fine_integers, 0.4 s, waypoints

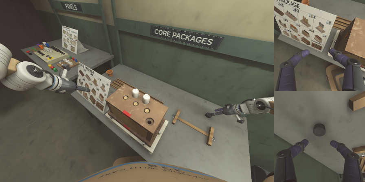R 398 -615 71, 40 15 -90, -34 94 0, 56, tips 0 -36 146, 0 36 147. L 460 260 331, 55 -15 -82, -27 -96 0, 50, tips 0 33 146, 0 -33 146. Base. Camera 96 -8 688, 68 -5 -74, -8 -100 0
39801,-61543,7079,-4695,26646,1064,5558,0,-3629,14635,0,3589,14686,45976,26003,33073,28982,-3956,9116,4955,0,3308,14629,0,-3308,14614,0,0,0

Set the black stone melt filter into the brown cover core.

40012,-61548,2664,-4583,26683,1065,4659,0,-3129,14635,0,3089,14686,45977,25993,33071,28973,-3947,9116,5013,0,3307,14633,0,-3342,14619,-1,-8,2
